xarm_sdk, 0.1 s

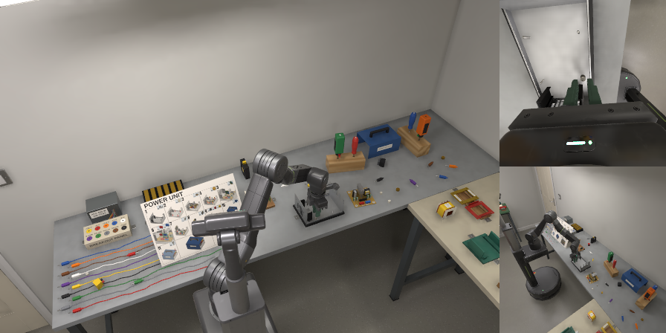R 344 -516 49, 0 0 -100, -100 0 0, 17. Base. Camera -730 90 1470, 71 -20 -67, -34 -94 -8
arm.set_servo_cartesian([343.9, -516.1, 49.1, 179.9, 0.2, -89.7])
arm.set_gripper_position(129)
base.move(0.0, 0.0, 0.0)

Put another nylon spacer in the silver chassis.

arm.set_servo_cartesian([343.8, -516.4, 68.9, 179.9, 0.2, -89.7])
